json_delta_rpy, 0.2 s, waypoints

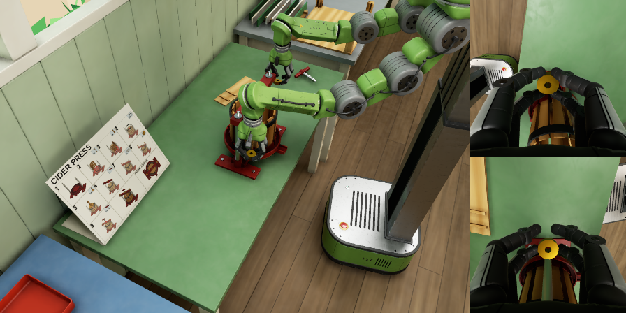R 567 -74 186, 0 -5 -100, -98 19 -1, 13, tips 18 -16 144, 18 12 143, -18 22 146, -18 -22 146. L 573 420 219, 0 0 -100, 100 5 0, 6, tips 18 11 145, 18 -11 145, -18 -11 145, -18 11 145. Base. Camera 386 1352 1228, 17 -66 -73, -97 -26 0

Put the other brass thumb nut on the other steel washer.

{"right": {"position": {"x": 1.3, "y": 7.0, "z": 65.4}, "rotation": {"roll": -2.4, "pitch": 1.0, "yaw": -0.5}, "grip": 0.06, "thumb": {"thumb_x": 0.0, "thumb_y": 6.0, "thumb_z": -2.0}, "index": {"index_x": 0.0, "index_y": -8.0, "index_z": -3.0}, "middle": {"middle_x": 0.0, "middle_y": -19.0, "middle_z": -7.0}, "ring": {"ring_x": 0.0, "ring_y": 19.0, "ring_z": -7.0}}, "left": {"position": {"x": -0.4, "y": 0.1, "z": 0.5}, "rotation": {"roll": 0.0, "pitch": -0.1, "yaw": 0.0}, "grip": 0.00, "thumb": {"thumb_x": -1.4, "thumb_y": -11.2, "thumb_z": -5.1}, "index": {"index_x": 2.0, "index_y": 17.0, "index_z": -8.0}, "middle": {"middle_x": 2.0, "middle_y": 17.0, "middle_z": -8.0}, "ring": {"ring_x": 2.0, "ring_y": -16.0, "ring_z": -8.0}}, "base": {"forward": -0.2, "left": 0.0, "turn_left": 0.0}}
